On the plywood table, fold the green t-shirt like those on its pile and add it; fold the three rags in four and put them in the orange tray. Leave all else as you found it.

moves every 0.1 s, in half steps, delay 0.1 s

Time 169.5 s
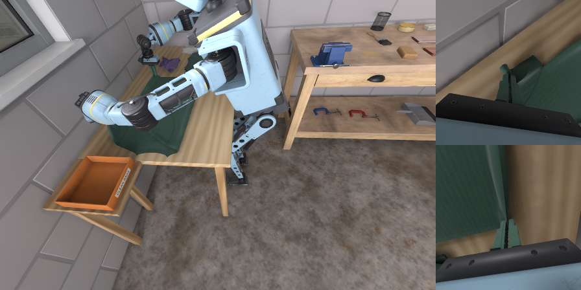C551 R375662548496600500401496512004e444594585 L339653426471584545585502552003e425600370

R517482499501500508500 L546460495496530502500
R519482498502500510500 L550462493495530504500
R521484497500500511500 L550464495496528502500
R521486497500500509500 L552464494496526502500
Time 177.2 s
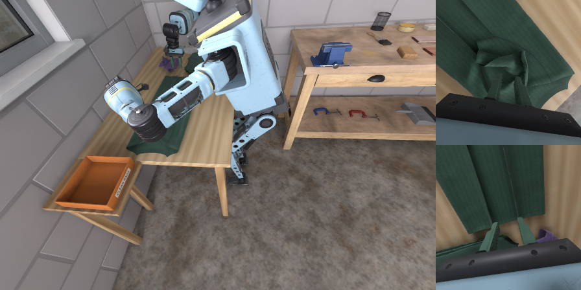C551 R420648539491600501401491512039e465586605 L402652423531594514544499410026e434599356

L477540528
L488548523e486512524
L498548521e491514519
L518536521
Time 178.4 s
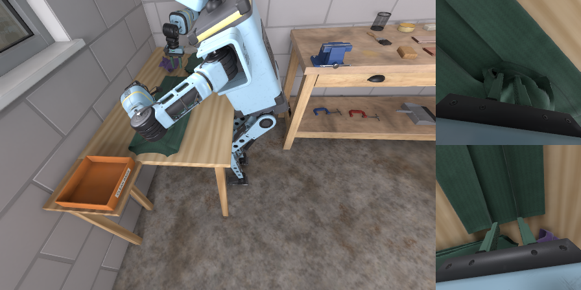C551 R420648539491600501401491512039e465586605 L415666439534593516543500410023e431607363

L545488524
L533472516498500505500
L518458507496502511505
L508452499491502519500e490466498
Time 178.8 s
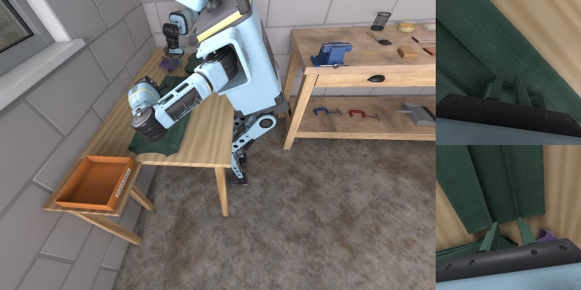C551 R420648539491600501401491512039e465586605 L424663444532593515543500410023e431607363

L500452491489502525500e489462500
L496456486489504525500e492466497
L495464485490504522500
L495474485492502517500
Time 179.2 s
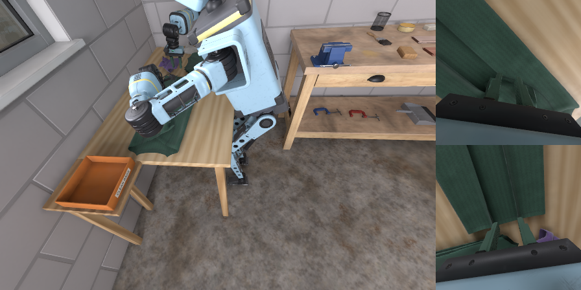C551 R420648539491600501401491512039e465586605 L425653443516598508541501409028e429600363

L497482488495502509503
L499490494497500503500
hold
hold
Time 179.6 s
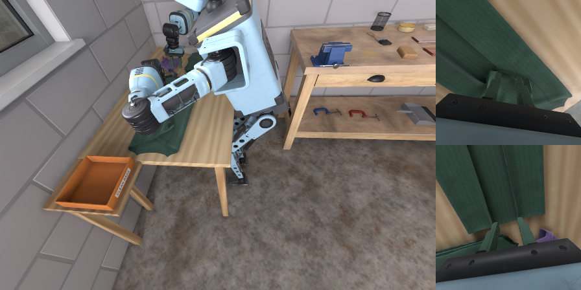C551 R420648539491600501401491512039e465586605 L424649440508600504540500408031e429597362

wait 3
R502500495500504500500 L498498490500494500500
R503498488500510500500 L497498479500484500500
R506496478499514498500 L496496467498476501500
R506496473499518498500 L496496460498470501500
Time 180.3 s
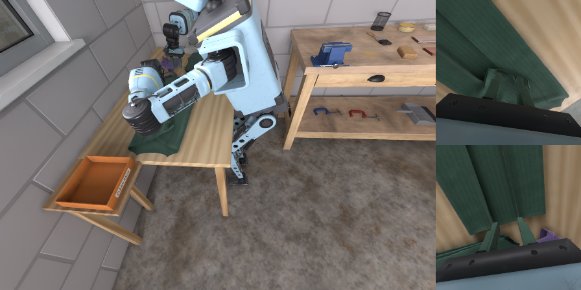C551 R421647537491600501402491516039e464586604 L424649438508600504545500411031e430597360

R508496473499520498500 L494496457498466501500
R508496473499520498503 L496496456496466502500
R507496471499520498500 L496496456496466502500
R507498471499520498500 L497496458498466501503
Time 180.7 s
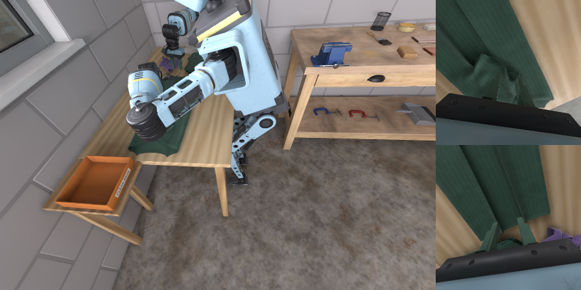C551 R422646532493600501405493529039e459586601 L423648429506600504565499424031e437596352

R507498471499520498500 L497498458498466501500
R507496471498520496500 L496498456498466501500
R507496471498520496500 L496498456496468502500
R507498471499520498500 L497498458496468502500
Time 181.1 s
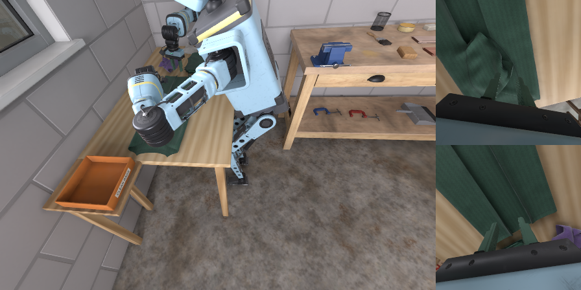C551 R424646525495600501410495543042e454587597 L422647420504600504582499443034e445594345

R509500470499520498500 L497498458498466501500
R509498470499520498500 L499498457498466501500
R508498468499520498500e480496478 L499498457498466501500
R508500468499520498500e480496478 L497500458496466502500
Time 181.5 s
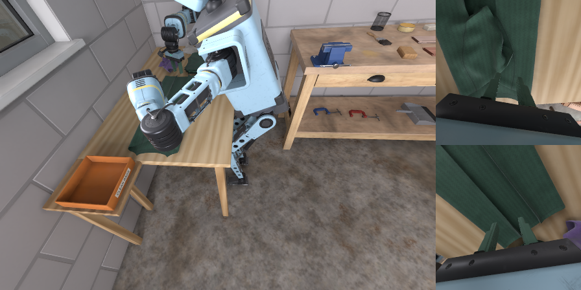C551 R426645519497600501418497557042e450587592 L421647411502600503594499465034e452592339

R508500468497520499500e481498478 L497500458496468502500
R508500468497520499500 L499500459498468501503
R508498468499520498500 L499498459498466501500
R508500468499520498500 L499500459498466501500
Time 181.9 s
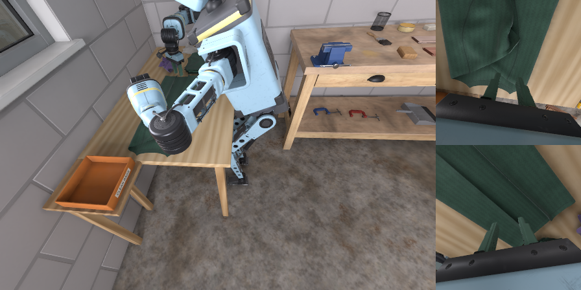C551 R427645512498600500427498569042e446587587 L421646401501600502599499490035e460590335

R508500468499520498500 L499500459498466501500
R508500468499522498500 L501500458498468501500
R509500466499524498500 L501500458498468501500
R509500466500526500500 L501500458498466501500
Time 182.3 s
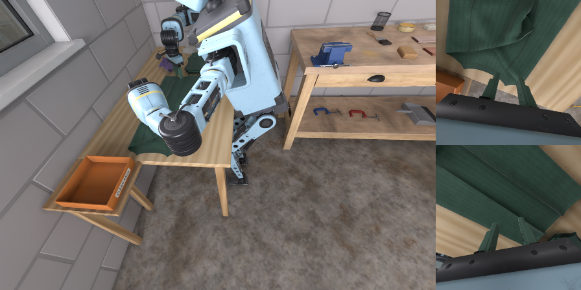C551 R429645505500600500439500579042e441588582 L421646392500600500599500515037e468588331

R507500466500526500500 L499502459500466500500
R507502466500526500500 L499502459500466500503
R509502466500526500500 L501502458500466500500
R508502464500526500500 L501502458500466500500
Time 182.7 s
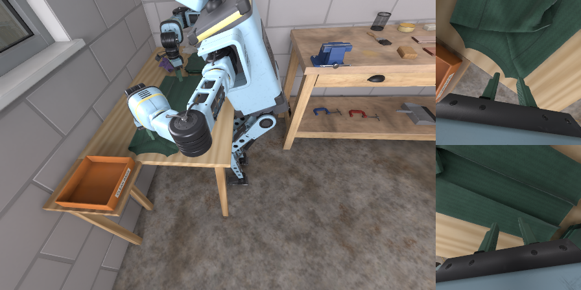C551 R431645497500600500456500590042e437589575 L421647383500600500592500540039e475586329

R508502464500528500500 L501502458500466500500
R508502464501528502500 L501504458500466500500
R510502463501526502500 L501504458500468500500
R510504463498526501500 L502504460500468500500
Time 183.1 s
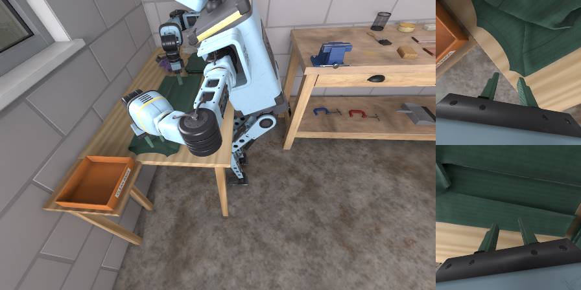C551 R433646489500600500475500597042e434590567 L421647374500600500579500562040e482584328

R508504464498526501500 L502504460499466498500
R508504464500526500500e488498464 L502506460499466498503
R510504463500528500500 L502506460498466501500e523498497
R509504461500528500500 L504506459498466501500e524502496
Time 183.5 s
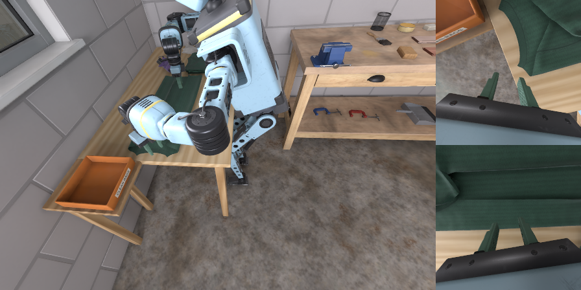C551 R435647482500600500494500600042e431591559 L422648366501600500561499579043e487582327

R509504461500526500500 L504506459500468500500
R509504461500526500500 L502506460500468500500
R509508461500526500500 L504508459500466500500
R509506461500526500500 L505506461500466500500
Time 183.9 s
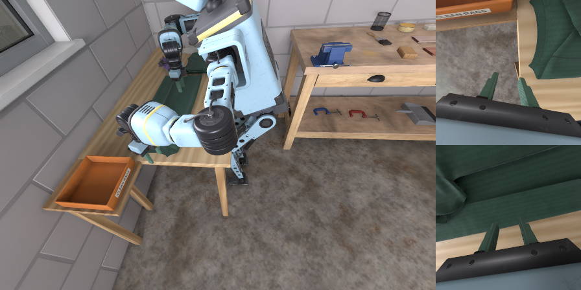C551 R437647473500600500515500599042e429592550 L422650357500600500539500592043e492582327

R509504466500524500500 L504506463500470500500
R507504471498520501500 L502506471500476500500
R506504478498514501500 L502504479498482501500
R504502485500510500500 L502502486498488501500
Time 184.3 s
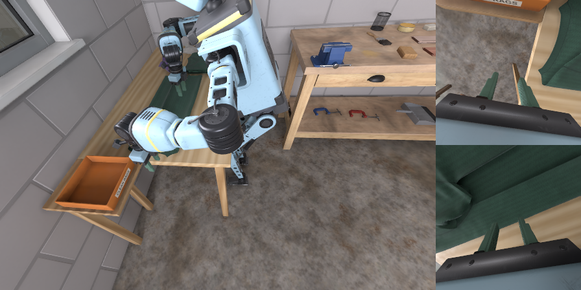C551 R439648465500600500532500595042e428593543 L423651349500600501517499598043e495581327

R501500493 L500502491500494500500
R501500497500502500500
L500500500
R500500500
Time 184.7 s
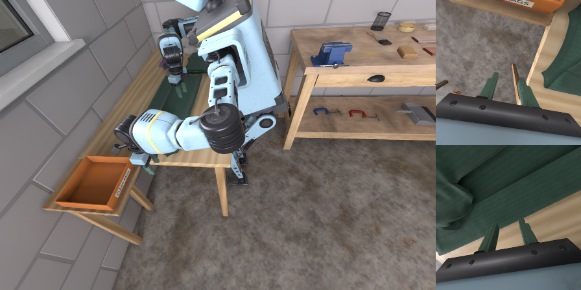C551 R439649463500600500537500593042e428593541 L423651347500600500512500599043e495581327

hold
hold
R501500506 L489496520
R502500514500498500500 L477490543
R503500521500496500500 L465486565
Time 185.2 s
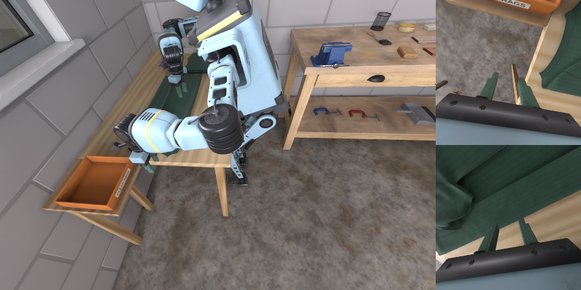C551 R440649464500600500537500593042e428593541 L422651350500600500512500599043e495581327

R504502524500496500500 L457484580
R507502525500496500500 L455484587
R506500528500496500500 L456486589
R506500528500496500500 L458488588
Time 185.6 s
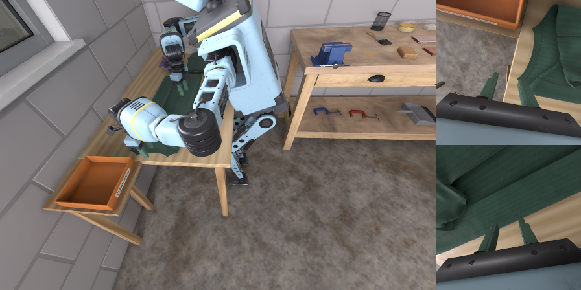C551 R441649469500600500534500594042e428594546 L413647367500600500512500599043e481585328

R505502526500496500500 L459488590
R505502526500496500500 L461488589
R505502526500494500500 L462490591e416510537
R505502526 L464492592
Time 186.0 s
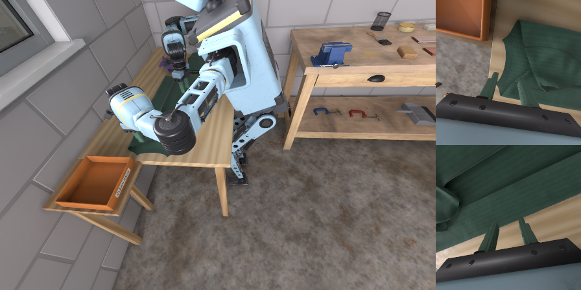C551 R442649475500600500531500595042e429594552 L404645386500600500512500599043e463589334

R506502528502496499500 L467492593
R504502529502496499500 L469494594
R503500527500494500500 L472494595
R503500527 L476496598e429502562
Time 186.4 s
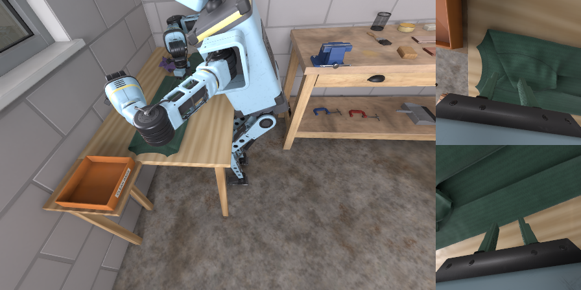C551 R442650481500600500528500596042e431594557 L397643406500600499512500599043e445591344

R505502526500496500500 L480498598
R504502529500496500500 L484498599
R503502527500496500500 L488500597
R503502527500496500500 L490500596
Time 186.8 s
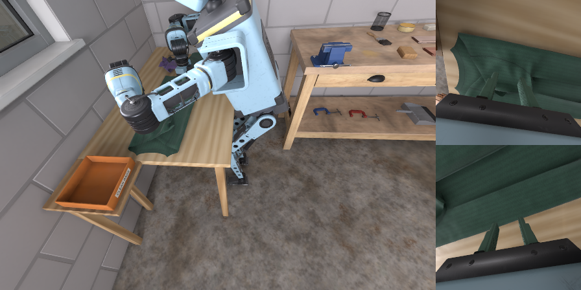C551 R443650487500600500525500597042e433594564 L393643428500600499512501599043e431593359

R503504527500496500500e510494528 L492502600
R503504527500496500500 L494504601
R503504527500496500500 L493506599
R502504525500496500500 L493508597503500501500
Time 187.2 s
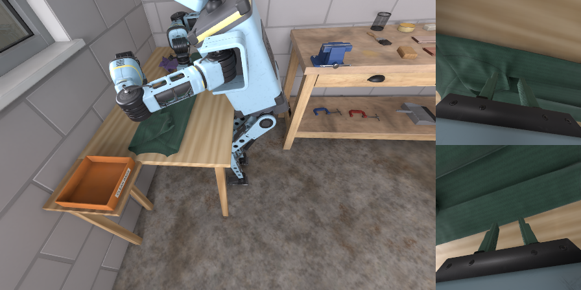C551 R444651493500600500521500598042e435593570 L392643449500600499512501599043e420594376

R502506525500496500500 L495510598
R502506525502496499500 L497512597
R503506527501496497500 L495514598e484500592
R502506525499496498500 L495516598
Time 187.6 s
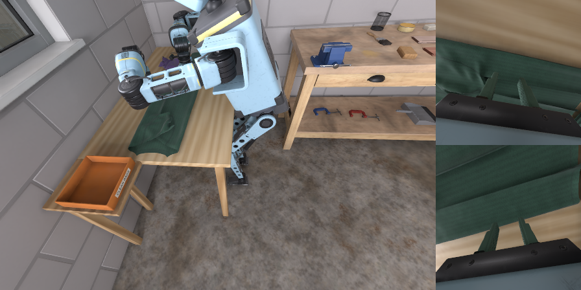C551 R444652499500600500518500598042e438593575 L390646470500600500512500599043e415596395

R502506525500496500500 L497516597
R502506525500496500500 L497518597
R502506525500496500500 L496518596
R502506525 L498520595
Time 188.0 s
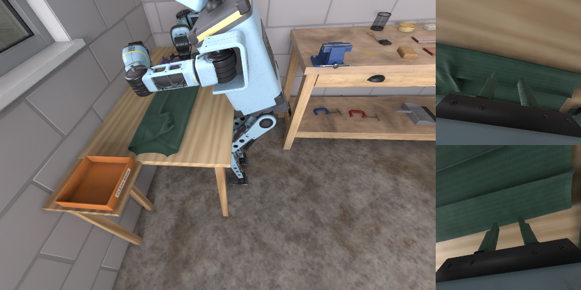C551 R445653504500600500516500599042e442594581 L389649492500600500512500599043e414596416

R502506523500496500500 L500522594
R501506522 L498520586
R501506517500498500500 L498516571
R501504513500498500500 L498512551
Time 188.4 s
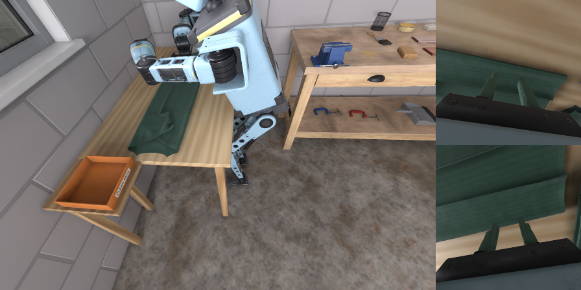C551 R445654509500600500513500599042e445594586 L389654511500600500512500599043e418597438

R501504508 L498508536
L500504520
L501502506
hold
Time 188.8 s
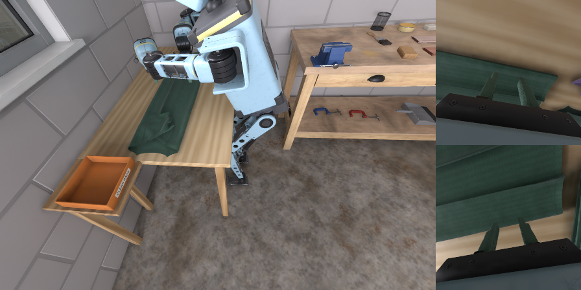C551 R445655511500600500513500599042e447594588 L389655518500600500512500599043e423597448

hold
hold
B499496500
B499490500
